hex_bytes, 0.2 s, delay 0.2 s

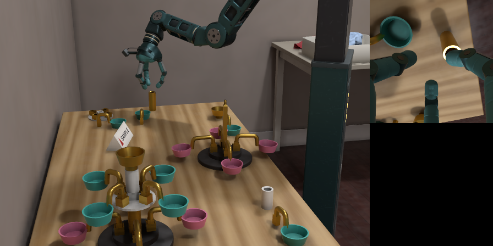R -142 482 1791, 0 100 0, 64 0 77, 42, tips 0 -29 152, 25 15 152, -25 15 153. Base. Camera 598, -1 34 94, 100 2 0

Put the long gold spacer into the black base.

7FD7FB802800800800B6B80080080080080080080080080081C8007BB
